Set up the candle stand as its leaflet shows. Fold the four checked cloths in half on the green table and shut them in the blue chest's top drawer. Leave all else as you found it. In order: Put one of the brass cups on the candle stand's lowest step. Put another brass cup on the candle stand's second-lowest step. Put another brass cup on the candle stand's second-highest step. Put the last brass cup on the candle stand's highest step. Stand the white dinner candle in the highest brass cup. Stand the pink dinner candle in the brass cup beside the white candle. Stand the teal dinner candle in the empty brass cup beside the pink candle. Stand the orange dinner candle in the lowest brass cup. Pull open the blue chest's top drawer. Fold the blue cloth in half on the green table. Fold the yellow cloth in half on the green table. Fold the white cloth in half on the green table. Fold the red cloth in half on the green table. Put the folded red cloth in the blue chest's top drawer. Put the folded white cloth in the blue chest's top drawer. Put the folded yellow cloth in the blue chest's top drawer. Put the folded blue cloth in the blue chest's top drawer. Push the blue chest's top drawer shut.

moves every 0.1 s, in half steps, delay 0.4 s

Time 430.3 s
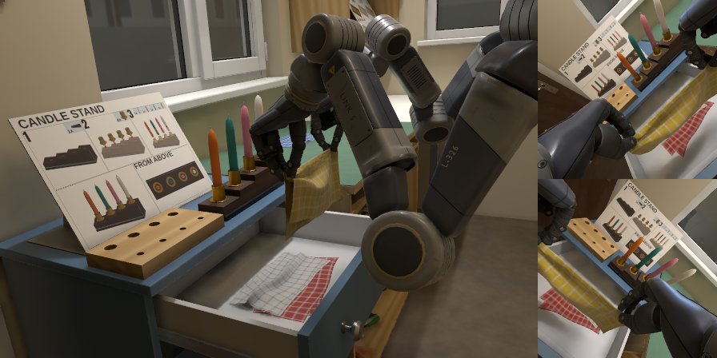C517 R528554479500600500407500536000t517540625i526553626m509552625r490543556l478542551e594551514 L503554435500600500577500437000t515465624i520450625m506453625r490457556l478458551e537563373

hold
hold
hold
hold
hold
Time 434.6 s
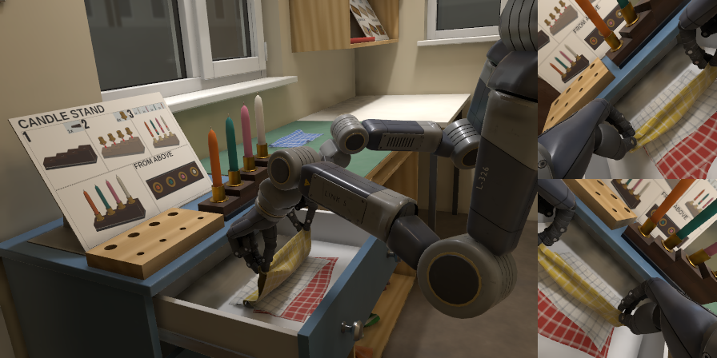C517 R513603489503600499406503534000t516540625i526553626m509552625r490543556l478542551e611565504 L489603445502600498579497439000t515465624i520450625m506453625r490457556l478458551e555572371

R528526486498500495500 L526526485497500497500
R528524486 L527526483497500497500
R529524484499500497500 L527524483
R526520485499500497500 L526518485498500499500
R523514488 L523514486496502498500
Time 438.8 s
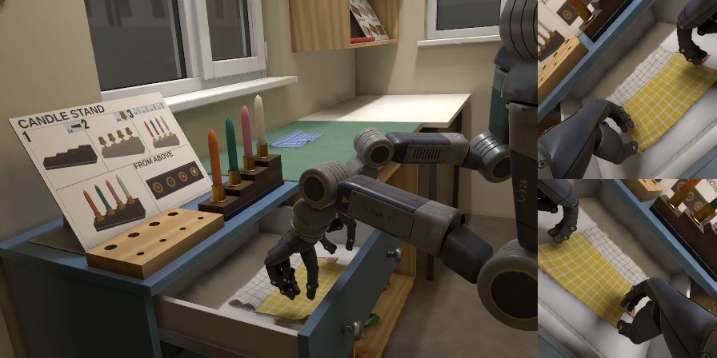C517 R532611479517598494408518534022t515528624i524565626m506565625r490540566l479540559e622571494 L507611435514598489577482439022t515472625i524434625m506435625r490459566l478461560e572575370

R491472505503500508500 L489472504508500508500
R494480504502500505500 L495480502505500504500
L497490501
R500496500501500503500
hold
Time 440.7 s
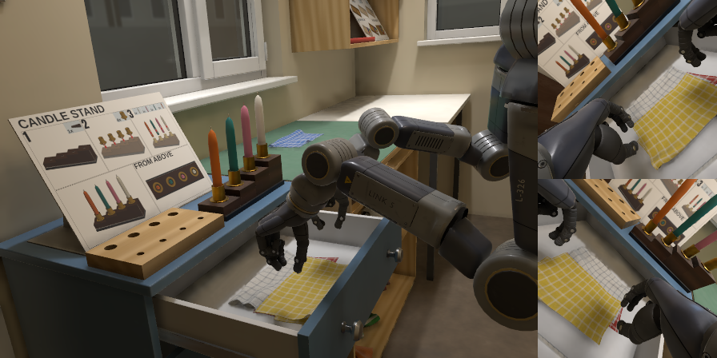C517 R526599482503600499406503534027t515526624i524567626m506568625r490540566l479540559e622571495 L502599438502600498579497438026t515474625i524432625m506433625r490459566l478461560e571575370

R485538500502500505500 L495536515505500504500
R486538498502500505500 L496536514505500504500
R489538500502500505500 L498538510
R494538499 L499538506501500503500
R498530499 L499532502
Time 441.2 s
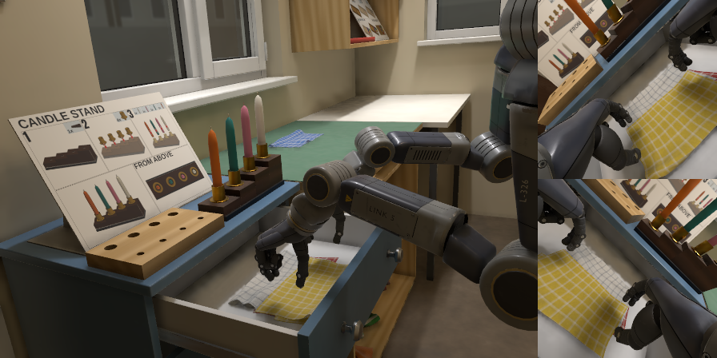C517 R522609482499600500406499534047t515516624i524578626m506578625r490540566l479540559e622571493 L500609442499600500579501438047t515484625i524422625m507422625r490459566l478461560e573575371

R501522498e502500501 L500524500
R503514499 L501514498
R502508501 L503508499
R502508501 L503506499
R503506499 L500506500
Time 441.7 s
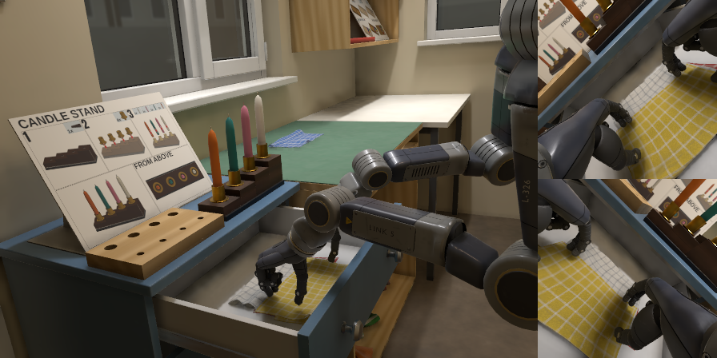C517 R519619482496600501406496534047t515516624i524578626m506578625r490540566l479540559e623572491 L499619445497600502579504438047t515484625i524422625m507422625r490459566l478461560e574576371

R501502498
hold
Lt500499500
hold
L501500498
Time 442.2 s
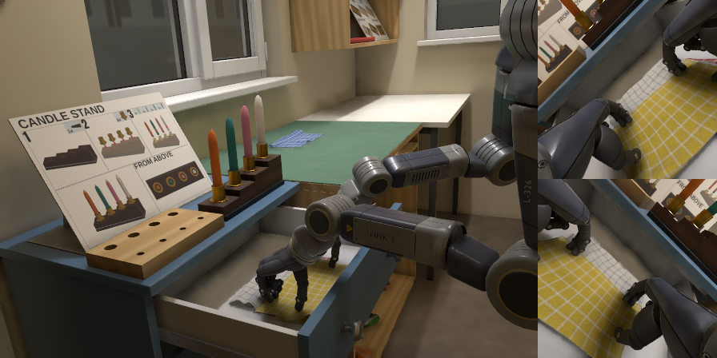C517 R519622483496600501406496534047t515516624i524578626m506578625r490540566l479540559e623572491 L499622445497600502579504438047t515484625i524422625m507422625r490459566l478461560e575576371

R502502501t501499501 L501502498
R500502500499500497500 L501502498499500497500
R501504498 L500504500
R501506498499500497500 L500506500499500497500
Rm500501500
Lm500499500
Rt501499500
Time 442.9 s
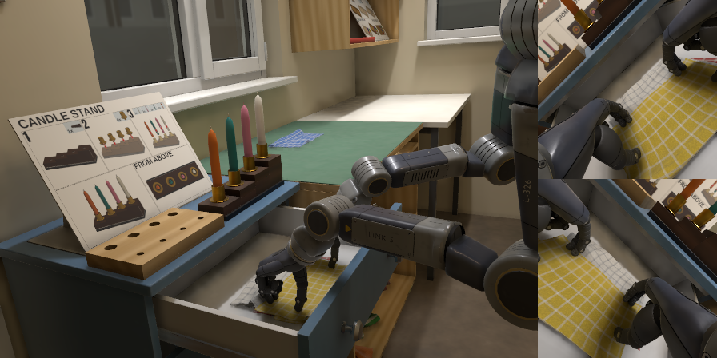C517 R519622482497600501406497534047t515516625i524578626m506577625r490540566l479540559e622572491 L499622444497600502579503438047t515484624i524422625m507422625r490459566l478461560e574576371

hold
Rt501499499
R500504500 L500504500
R497504503 L497504501
R493504506 L494504504
R490502509 L488502508i499499500m499499501
R485504509m500502501 L485502509
R483504510t500501501 L483504510
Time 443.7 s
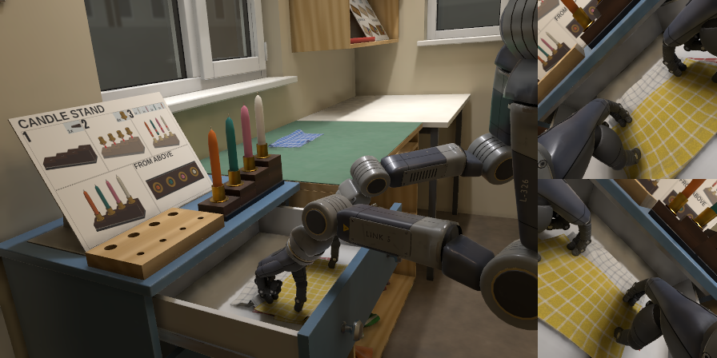C517 R519622482498600501406498534047t515515624i523578626m506577625r490540566l479540559e622572492 L498622445498600502579502438047t515484624i524423625m506422625r490459566l478461560e573575371

R483502510m500503501 L483502510e466494498
R482504512 L483502510
R481504513i501501499 L481504509i501499500m501498500
R482504512 L482504512t500499499
R482504512i501501500m500503501 L482502512
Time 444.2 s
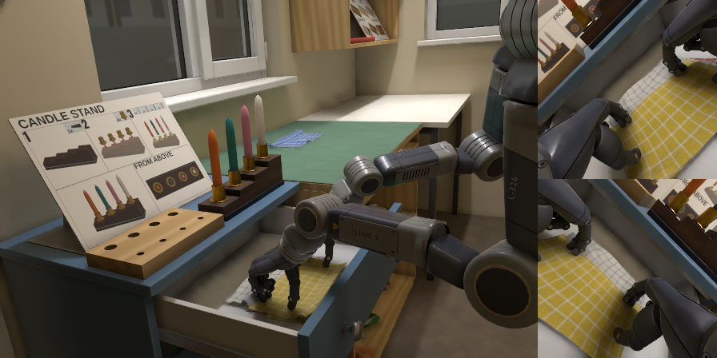C517 R515622484498600501406498534047t515515624i523577625m506577625r490540566l479540559e618570495 L495622447498600501579502438047t515484624i523422625m506423625r490459566l478461560e568575371

R482504512i500500501 L483502510
R483504510 L483502510
R482504512t499501499 L483502510
R484504511i499500500 L483502510t499500501
R485504509m500503501 L487502510
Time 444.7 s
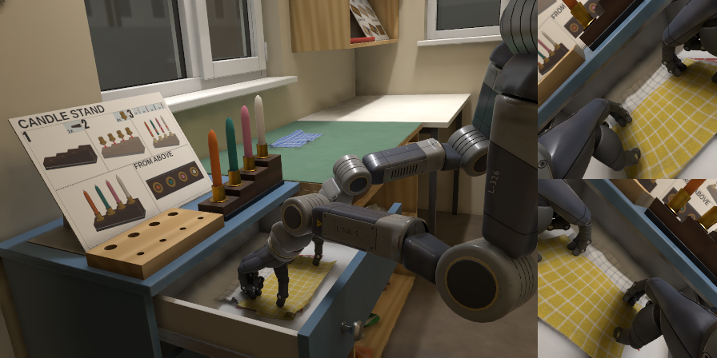C517 R510622487498600501406498534048t515515625i524578625m506577625r490540566l479540559e612568499 L490622450499600501579502438047t515484624i524422625m506422625r490459566l478461560e559573371

R490504507 L491502505t500500501
R496504505 L495502502m500499501
Rm500504501
Rt500500501 Li500500501
hold
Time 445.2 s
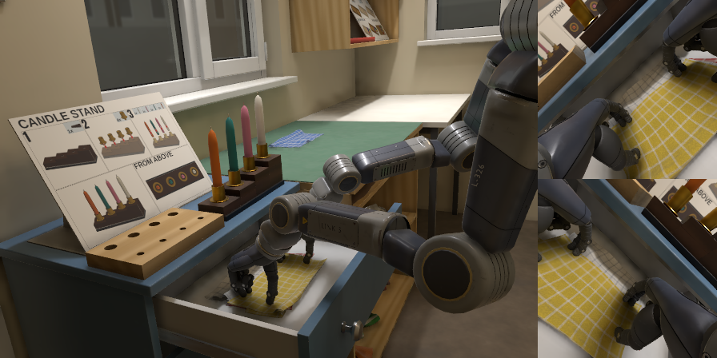C517 R505622490498600501406498534047t515516624i524578626m506577625r490540566l479540559e607566501 L485622452499600501579502438047t514484624i524422625m507422625r490459566l478461560e553571373

hold
Rt501500500
Rm501503501 Li500500499
Lt500495499i500507499m500504500
Ri500500499 L503500499t500494500m500505500
Rt500499500 L503494499m500505500
L503482497t500496500i500503500m500506500
Ri500500501 L508474492t501496499m500503499
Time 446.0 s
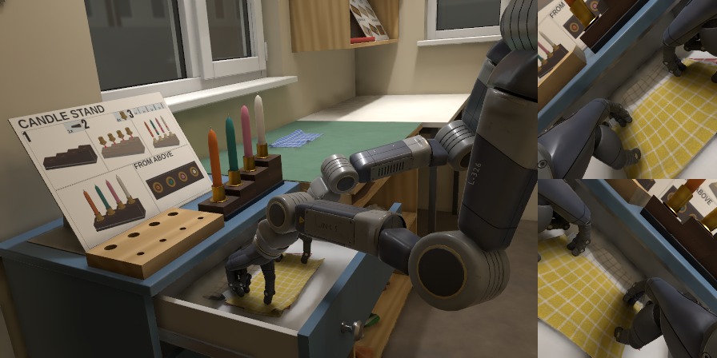C517 R504622491498600501406498534047t515516625i523578626m506578625r490540566l479540559e606565502 L484622453499600502579502438047t515484625i524422626m507422626r490459566l478461560e553571373

Rm500503501 L515474485t501484496i499508498m499508497r500500498l501500498
L524476476t500499500i500501500m500501500r500501500l501500500
L527480473t500496500i500502500m500503500r500500499l500500499
Rm499503501 L527484473498500499500t500506502i500496501m500497501r500500501l500500501
L529490473496500498500t500504501
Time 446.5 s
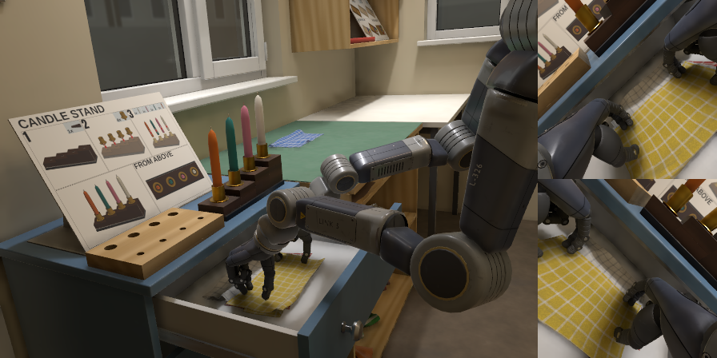C517 R504622491498600501406498534047t515516624i523578625m507578625r490540566l479540559e606565502 L484620452499600501579502438033t515478624i524430625m507429626r490459566l478461560e554571373

L531496474495500496500
Ri501500499m500502500 L528500475496500494500
L525500478
L517500486497500497500
L510500491
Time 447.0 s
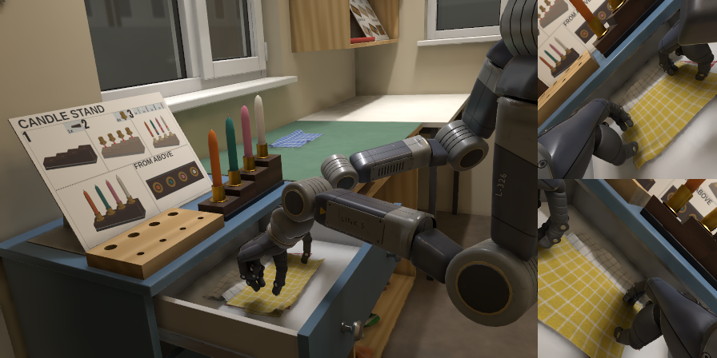C517 R504622491498600501406498534047t515516624i523578626m506578625r490540566l479540559e606565502 L492614445499600501579501438028t515474624i523431625m506431625r490460566l479461559e564574370

Ri499500501m500502501
hold
Rt501499500
hold
hold
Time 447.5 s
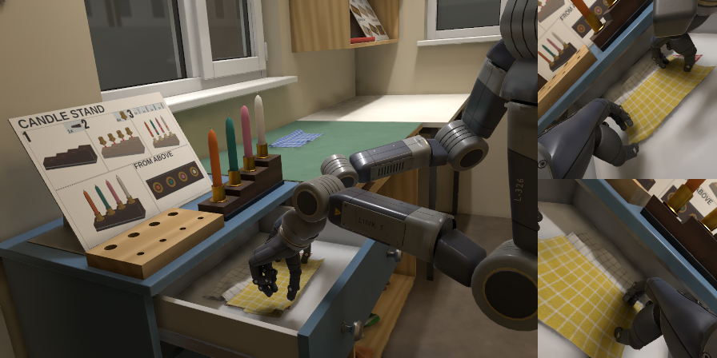C517 R504622491498600501406498534047t515516624i524578625m506578625r490540566l479540559e606565502 L497614440503600498579497438030t515475624i523430625m506430625r490460566l479461560e570575370

L502502501
L500506500501500503500
L499512502504500506500
Ri500501499 L499514502504500506500
L498514504505500504500
L498514504505500504500
L499516502503500503500
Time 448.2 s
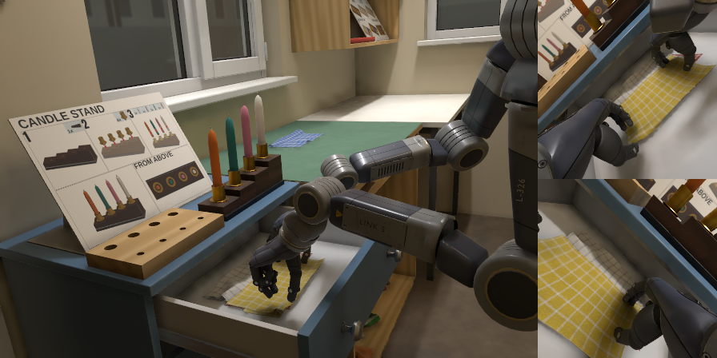C517 R504622491498600501406498534047t515516624i523577626m506578625r490540566l479540559e606565502 L497615440502600498579497438030t515475624i523430625m506430625r490460566l479461560e571575370

Ri500500501m501502501 L500516500501500503500
L500512500
L500508500
Rm500502501
hold
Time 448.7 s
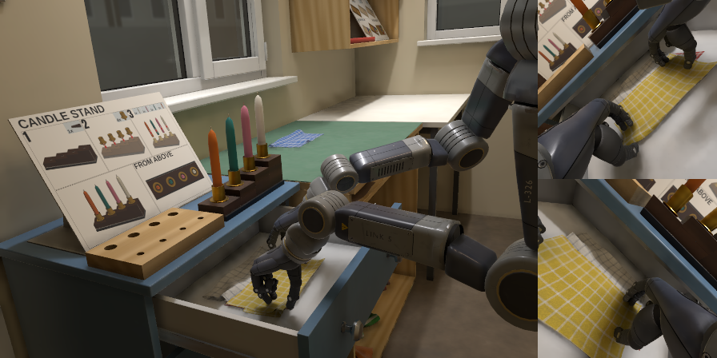C517 R504622491498600501406498534048t515516624i523578625m506578625r490540566l479540559e606565502 L496620441498600502579503438030t515475624i523430625m506430625r490460566l479461560e574576370

L502500501
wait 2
Ri500499500
Rt500499501m499502501 Lt500494500i500504500m500504500
L501498498
Ri500500499 L503498497t500494500i500505500m500504500
R503504499 L503500497t500496500i500505500m500504500
Rt500499500 Lt500496500i500505500m500504500
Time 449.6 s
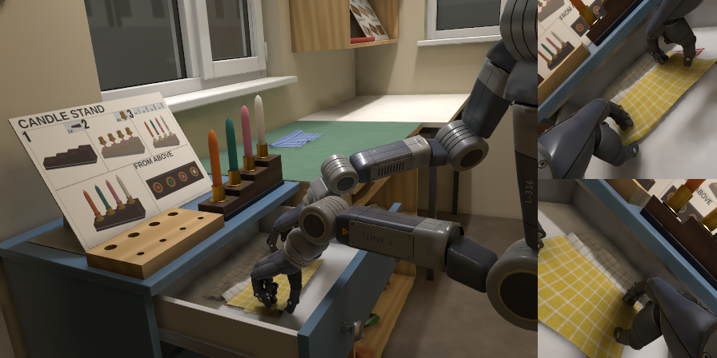C517 R504622491498600501406498534047t515516624i524578626m507578625r490540566l479540559e606565502 L496622441497600502579503438030t515475624i523430625m506430625r490460566l479461560e575576370

L503500499t500496500i500505500m500504500
Rt500499499m500503500 Lt500495500i500505500m500504500
Ri500500501 L503500497t500495500i500505500m500504500
Lt500494500i500505500m500505500
Rm501502501 L503498497t500493500i500506500m500506500
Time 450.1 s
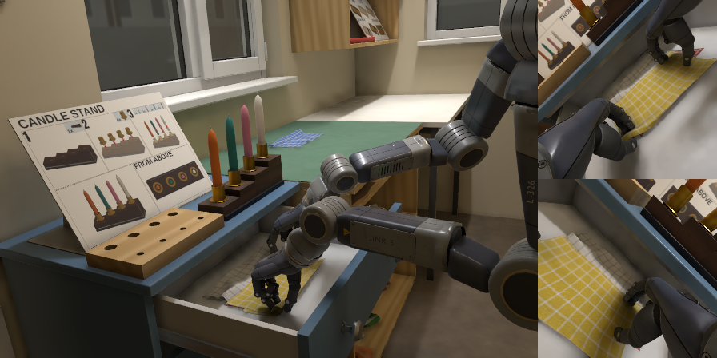C517 R504622491498600501406498534047t515516625i524577625m506578626r490540566l479540559e606565502 L497622441497600502579503438015t515467625i523438625m506437625r490460566l479461560e575576370

Rt501499500 Lt500496498i500507499m500507499
Lt500496498i500508499m500505499
Li500508498m500503498
Ri500501500 Lt501488497i499504498m500506497
Lt502476492i497507496m499511494r500500498l500500498
